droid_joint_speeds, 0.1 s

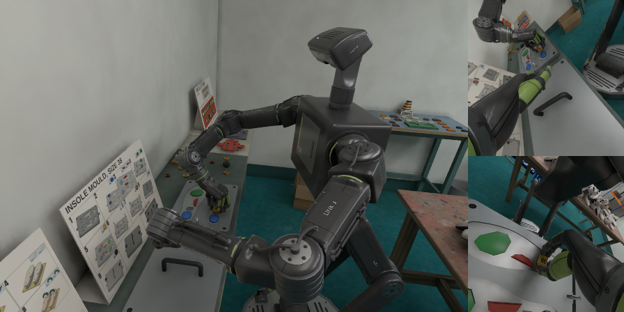R joints 68 31 -88 89 107 -89 -105, 363 -109 37, 0 0 -100, -95 32 0, 23, tips 14 24 125, 24 61 126, 6 63 126, -10 41 63, -22 39 57. L joints 69 48 -79 85 112 -70 -74, 464 183 82, 0 -1 -100, 21 98 -1, 0, tips 65 -95 79, 23 -80 105, 5 -84 111, -13 -78 106, -31 -68 91. Torso joints 434. Base. Camera 417 799 699, -10 -89 -44, -99 9 5

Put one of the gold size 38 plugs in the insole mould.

[-0.02, -0.01, 0.00, -0.02, -0.01, 0.01, -0.01, 0.92, 0.000, 0.000, 0.000, 0.000, 0.000, 0.000, 0.000, 0.000, 0.000, 0.000, 0.000, 0.000, 0.000, 0.000, 0.000, 0.00, 0.00, 0.00, 0.00, 0.00, 0.00, 0.00, 1.00, 0.000, 0.000, 0.000, 0.000, 0.000, 0.000, 0.000, 0.000, 0.000, 0.000, 0.000, 0.000, 0.000, 0.000, 0.000, 0.000, 0.000, 0.000, 0.00]
